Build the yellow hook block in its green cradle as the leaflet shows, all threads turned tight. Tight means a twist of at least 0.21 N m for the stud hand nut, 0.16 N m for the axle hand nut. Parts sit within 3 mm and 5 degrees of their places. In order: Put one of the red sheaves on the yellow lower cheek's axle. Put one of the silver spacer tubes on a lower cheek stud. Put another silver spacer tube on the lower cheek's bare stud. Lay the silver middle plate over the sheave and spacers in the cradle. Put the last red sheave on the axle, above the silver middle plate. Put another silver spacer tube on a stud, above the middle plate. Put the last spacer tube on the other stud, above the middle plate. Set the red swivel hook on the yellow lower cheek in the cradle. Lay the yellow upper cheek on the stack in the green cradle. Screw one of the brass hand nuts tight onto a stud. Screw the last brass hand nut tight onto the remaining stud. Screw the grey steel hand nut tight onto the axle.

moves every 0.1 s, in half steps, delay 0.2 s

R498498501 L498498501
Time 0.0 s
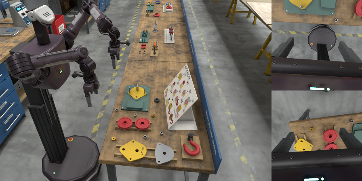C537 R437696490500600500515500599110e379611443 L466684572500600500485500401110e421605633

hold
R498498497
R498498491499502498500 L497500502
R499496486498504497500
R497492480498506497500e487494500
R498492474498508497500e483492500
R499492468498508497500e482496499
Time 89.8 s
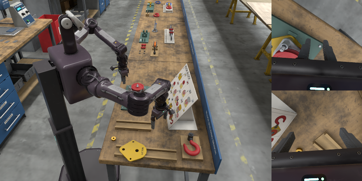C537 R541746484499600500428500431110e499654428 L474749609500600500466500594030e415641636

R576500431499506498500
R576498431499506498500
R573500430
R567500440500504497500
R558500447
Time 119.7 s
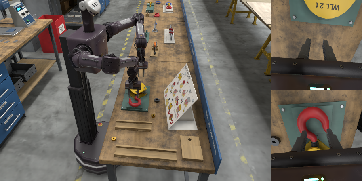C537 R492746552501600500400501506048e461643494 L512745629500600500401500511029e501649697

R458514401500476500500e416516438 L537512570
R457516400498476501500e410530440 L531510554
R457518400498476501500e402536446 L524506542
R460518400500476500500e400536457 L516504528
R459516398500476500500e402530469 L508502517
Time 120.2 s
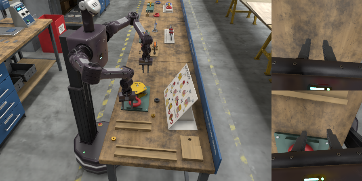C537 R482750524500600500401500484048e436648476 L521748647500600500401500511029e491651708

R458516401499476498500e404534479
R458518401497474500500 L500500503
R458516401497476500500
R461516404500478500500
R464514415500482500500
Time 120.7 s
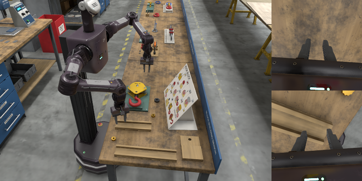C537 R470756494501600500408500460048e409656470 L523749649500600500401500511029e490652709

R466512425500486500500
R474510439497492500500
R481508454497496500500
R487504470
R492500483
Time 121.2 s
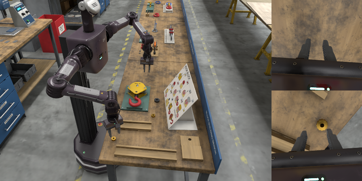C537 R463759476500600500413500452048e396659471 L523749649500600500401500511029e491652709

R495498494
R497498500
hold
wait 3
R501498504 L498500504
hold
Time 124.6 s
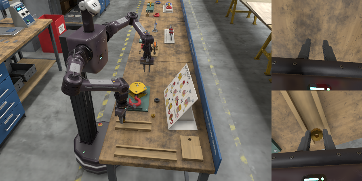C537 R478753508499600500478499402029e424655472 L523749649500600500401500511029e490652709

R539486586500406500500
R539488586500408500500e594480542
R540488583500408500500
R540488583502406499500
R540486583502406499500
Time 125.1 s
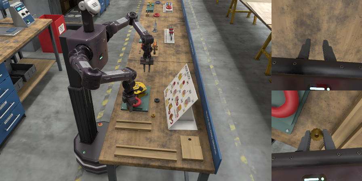C537 R489750532499600499562500422029e448650482 L523749649500600500401500511029e490651709

R537486582500408500500
R538486584500408500500e570476573
R540488583500406500500
R540488583500406500500
R539486586502410499500
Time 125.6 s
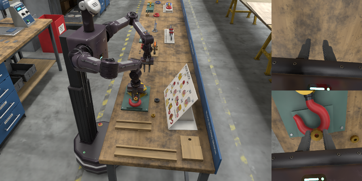C537 R502746557500600499600500509029e467645501 L523749649500600500401500511029e490652709

R539486586502416499500
R537486580500434500500
R534488572500454500500
R527490560502474499500
R519492546502486499500
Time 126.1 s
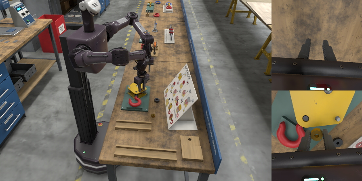C537 R511743578500600499573501568029e478641523 L523749649500600500401500511029e490652709

R512494529
R506496515
hold
R497498500
hold
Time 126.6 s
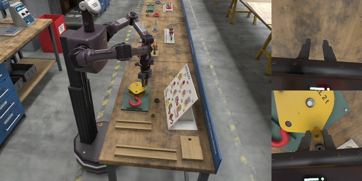C537 R516742588500600500566500575029e480642530 L523749649500600500401500511029e490652709

hold
hold
hold
R498498497
R496498495
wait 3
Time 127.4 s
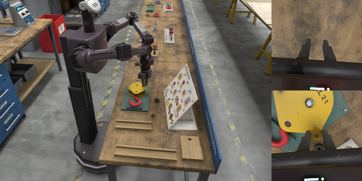C537 R516742588500600500566500575029e480641530 L523749649500600500401500511029e490652709

R496504498
R496510498
R496514498
R497514500
R497512500
R497508500
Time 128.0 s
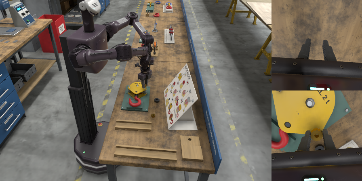C537 R516745588500600500566500575029e481643530 L523749649500600500401500511029e490652709

R499506498
hold
R496500498
hold
hold
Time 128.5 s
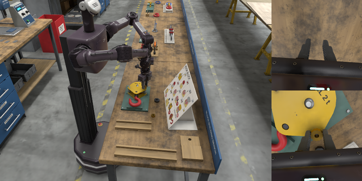C537 R516747588500600500566500575029e481644531 L523749649500600500401500511029e490652709

R496500498500524500500
R496500498500554500500
R496500498500582500500
R496500498500602500500
R496500498500610500500e503518500
R496498498500610500500e502510503
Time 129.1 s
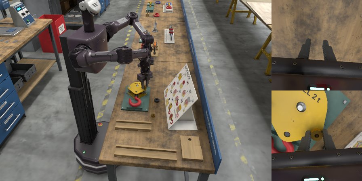C537 R516747588500600500593500536029e481649529 L523749649500600500401500511029e490652709

R496498498500610500500e501498504
R496498498500612500500e501500504
R496498498500612500500e501500504
R496498498500612500500e501498504
R496498498500612500500e501506502
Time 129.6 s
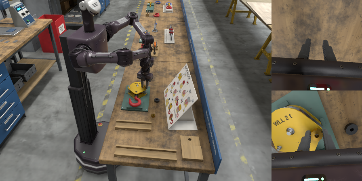C537 R516747588500600500578500437029e481649528 L523749649500600500401500511029e490652709

R496498498500612500500e502504506
R496498498500610500500e501506502
R496498498500610500500e501500504
R496498498501612502500e501498504
R496498498500612500500e501504502
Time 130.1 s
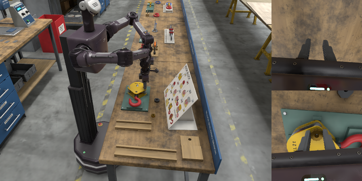C537 R516747588500600500483500401029e481650528 L523749649500600500401500511029e490652709

R496498498500612500500e502504506
R496498498500612500500e501506502
R496498498500610500500e501500504
R496498498500610500500e501500504
R496498498500610500500e501500504
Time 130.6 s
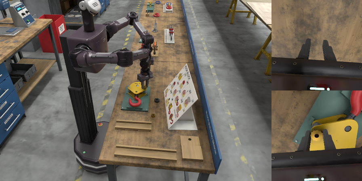C537 R516747588500600500406500467029e481650528 L523749649500600500401500511029e490652709

R496498498500612500500e501498504
R496498498500612500500e501506502
R496498498500612500500e502504506
R496498498500612500500e501506502
R496498498500608500510e502516499
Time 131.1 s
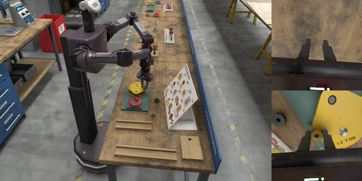C537 R516747588500600500424500565029e481650528 L523749649500600500401500511029e490652709

R496498498500590500500e501506502
R496498498500564500500
R496498498500510500500e502496509
R499496498500458500500e501484512
R499496498500420500500
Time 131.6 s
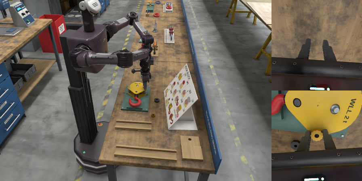C537 R516747588500600500492500600039e481651528 L523749649500600500401500511029e490651709

R497500500500398500500
R497500500502390499500
R497498500500388500500
R496498498500388500500
R497498500500388500500e497466522
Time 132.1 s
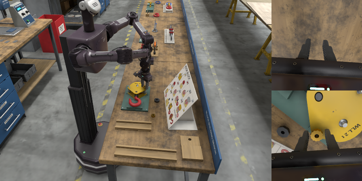C537 R516747588500600500420500560039e481644530 L523749649500600500401500511029e490651709

R497498500500386500500
R499498498500386500500
R496498498502388499500e495468526
R496498498502388499500
R496498498500388500500e496484518
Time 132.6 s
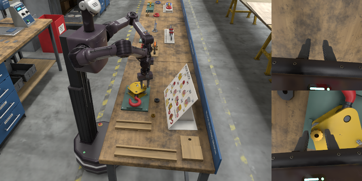C537 R516747588500600500409500458039e479635536 L523749649500600500401500511029e490651709

R499498498500388500500e500500507
R499498498500388500500e502504503
R499500498502388499500e502504503
R497500500502388499500e501506502
R496498498500388500500e503508500
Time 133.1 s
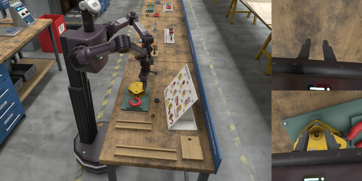C537 R516747588499600500493500400039e479632538 L523749649500600500401500511029e491651709

R496498498500388500500e501502504
R499498498500386500500e501500504
R497498500500386500500e501504502
R497498500502388499500e501502502
R498500497502388499500e501504502
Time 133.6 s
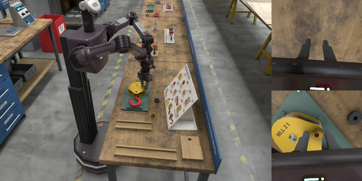C537 R516747588499600500590500456039e479633538 L523749649500600500401500511029e490652709

R499498498500388500500e501500504
R497498500500388500500e502502506
R497498500500390500480
R496500498500408500500
R496498498500432500500
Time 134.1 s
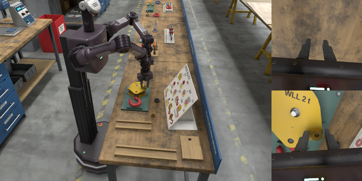C537 R516747588500600500588500548039e478631540 L523749649500600500401500511029e490651709

R496500498500464500500
R497502500500488500500
hold
R498500497
hold
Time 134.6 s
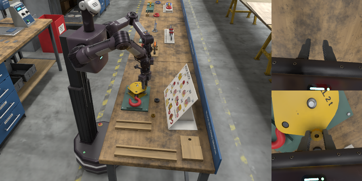C537 R516747588500600500560500580029e478629542 L523749649500600500401500511029e491651709

hold
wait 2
R498500497500526500500
R498500497500554500500
R498500497500580500500
R498500497500600500500
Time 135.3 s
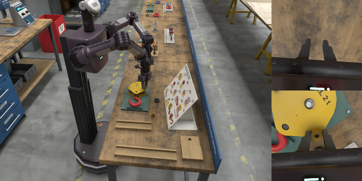C537 R516747588500600500574500567029e478630540 L523749649500600500401500511029e491651709

R498500497500608500500
R498500497500608500500
R498500497500608500500
R496500498500608500500
R496500498500608500500
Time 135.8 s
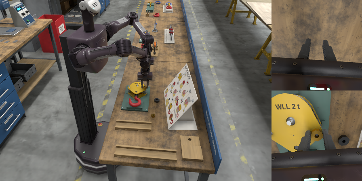C537 R516747588500600500597500474029e480639533 L523749649500600500401500511029e491651709

R495500496500608500500
R495500496500608500500
R495500496501610502500
R496500498501610502500e502524496
R496500498500608500500e501508502
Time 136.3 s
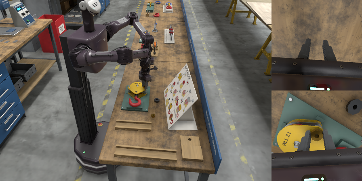C537 R516747588500600500527500404029e481649528 L523749649500600500401500511029e490651709

R496500498498608501500e502502506
R496500498500608503500e501504502
R496498498500608500500e501504502
R496498498500608500500e501506502
R496498498500608500500e501498504
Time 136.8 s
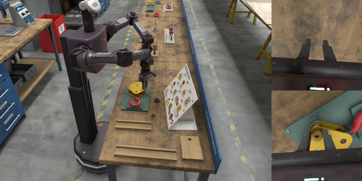C537 R516747588500600500431500427029e481650528 L523749649500600500401500511029e490652709

R496498498500608500500e501500504
R496498498500608500500e501498504
R496498498500608500500e502506506
R497498500500608500500e502506506
R497498500500610500500e501498504
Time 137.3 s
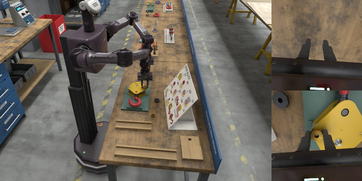C537 R516747588500600500402500521029e481650528 L523749649500600500401500511029e490651709

R497498500500610500500e502504506
R497498500500606500510e501496504
R497498500501588502509
R497498500500560500500
R498498497500510500500e501496504
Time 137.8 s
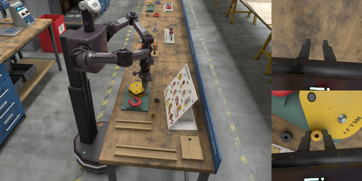C537 R516747588500600500462500593030e481651528 L523749649500600500401500511029e490652709

R498498497500458500500
R497498500500420500500
R496498501500398500500
R497498500502388499500e499468518
R499498498502386499500
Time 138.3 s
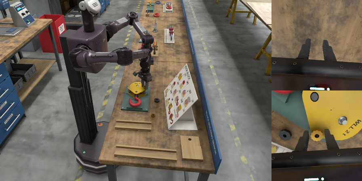C537 R516747588500600500427500569038e481647530 L523749649500600500401500511029e490652709

R496498498500388500500
R496500498500388500500e496468525
R497498500500388500500
R497498500500388500500
R496498498502388499500
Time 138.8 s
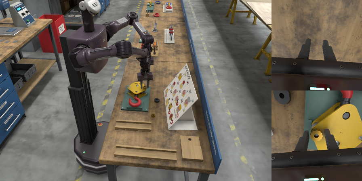C537 R516747588500600500405500468038e480637535 L523749649500600500401500511029e490652709

R498498497502388499500e496482515
R498498497500388500500e500496510
R497500500500386500500e502504506
R497500500502388499500e502506503
R499498498502388499500e501500504
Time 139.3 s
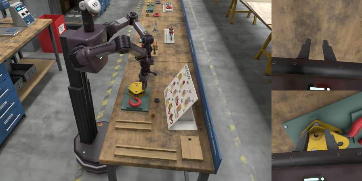C537 R516747588499600500482500402038e479633538 L523749649500600500401500511029e490652709

R499498498500388500500e501502504
R497498500500388500500e502506503
R497498500500388500500e502504503
R498498497502386499500e501502502
R498500497502386499500e501502502
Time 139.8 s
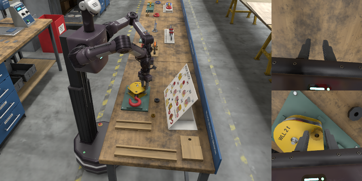C537 R516747588499600500584500446038e479633538 L523749649500600500401500511029e490651709

R496498498500388500500e501504502
R497498500500388500500e502504503
R497498500500388500500e501500504
R499498498500388500500e500498507
R497500500500390500481
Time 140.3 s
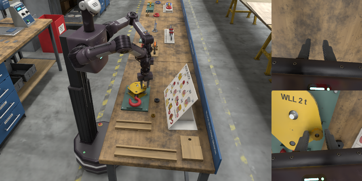C537 R516747588500600500588500548038e479633538 L523749649500600500401500511029e490651709

R497500500502408499500
R496498498502432499500
R496498498500464500500
R496500498500488500500
R498502497
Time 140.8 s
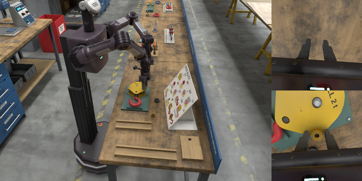C537 R516747588500600500543500590030e478628542 L523749649500600500401500511029e491651709

hold
hold
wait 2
R498502497500528500500
R498502497500556500500
R498502497500584500500
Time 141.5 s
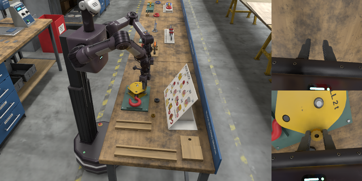C537 R516747588500600500544500590029e478629541 L523749649500600500401500511029e491651709

R498502497500604500500
R498502497500614500500
R498500497500616500500
R498500497500616500500
R498500497500614500500
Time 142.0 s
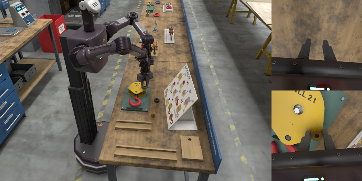C537 R516747588500600500599500513029e480637535 L523749649500600500401500511029e491651709

R496500498500614500500
R496500498500614500500
R496500498501612502500
R496500498501612502500
R496500498500614500500e501518494
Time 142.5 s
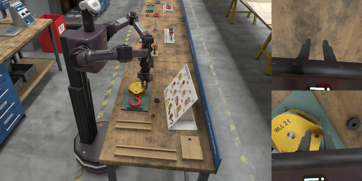C537 R516747588500600500558500419029e481648529 L523749649500600500401500511029e491651709

R496500498500614500500e501510502
R496500498501612502500e501500504
R496500498501612502500
R496500498500612500500e501506502
R496500498500612500500e501498504
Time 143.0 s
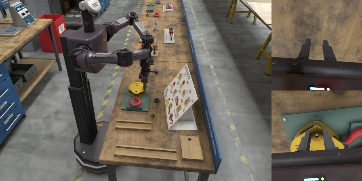C537 R516747588499600500466500406029e481651528 L523749649500600500401500511029e490652709

R496500498500612500500e501496504
R496500498500614500500e501498504
R496500498500614500500e501508502
R496500498500612500500e502506506
R497500500500612500500e502504506
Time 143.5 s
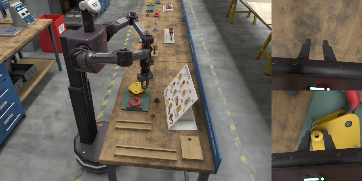C537 R516748588500600501400500496029e481650528 L523749649500600500401500511029e490652709

R497498500500612500500e502504506
R497498500501614502500e501500504
R497498500501610502510e501500504
R497498500500590500509
R497498500500564500500
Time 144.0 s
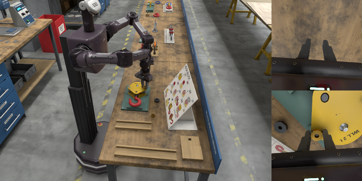C537 R516748588500600500447500585029e481650528 L523749649500600500401500511029e490652709

R498498497500512500500
R498500497500460500500
R497500500500420500500e501472514
R497498500500396500500
R497496500500388500500
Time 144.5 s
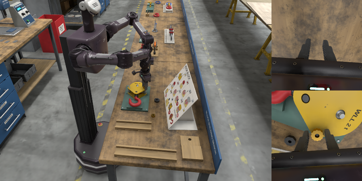C537 R516748588500600500451500587038e481650529 L523749649500600500401500511029e490652709

R496498498500388500500
R498498497500388500500e497466520
R496498498500388500500
R497498500500388500500
R497500500502388499500e495466526
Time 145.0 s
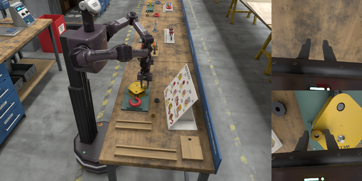C537 R516748588500600500401500489038e480640533 L523749649500600500401500511029e490652709

R497500500502388499500
R496498498500388500500e496478521
R496498498500388500500e500496510
R499498498500388500500e500500507
R499498498500386500500e501502504
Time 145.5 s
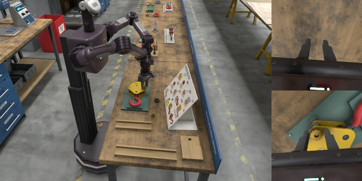C537 R516748588499600500452500412038e479633538 L523749649500600500401500511029e490652709

R499498498502388499500e502504499
R497498500502388499500e501502502
R496498498500388500500e501502504
R496498498500388500500e502502506
R497498500500388500500e502504503
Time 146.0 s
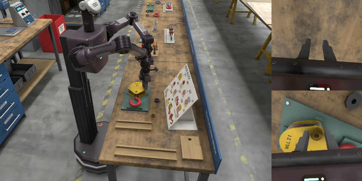C537 R516748588500600500554500416038e479633538 L523749649500600500401500511029e490652709

R499500498500386500500e502506503
R499500498500386500500e501502504
R496498498502388499500e500498503
R496498498502388499500e501502502
R497498500500388500500
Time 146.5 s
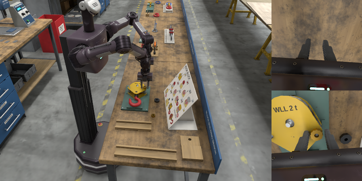C537 R516748588500600500600500508038e479633538 L523749649500600500401500511029e490652709

R497500500500392500481
R497498500500410500500
R497498500500432500500
R498500497500462500500
hold
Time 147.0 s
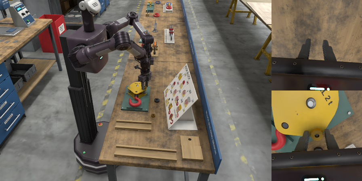C537 R516748588500600500547500588029e477628543 L523749649500600500401500511029e490651709

R498502497
hold
hold
R498502497500526500500
R498502497500556500500
R498502497500584500500
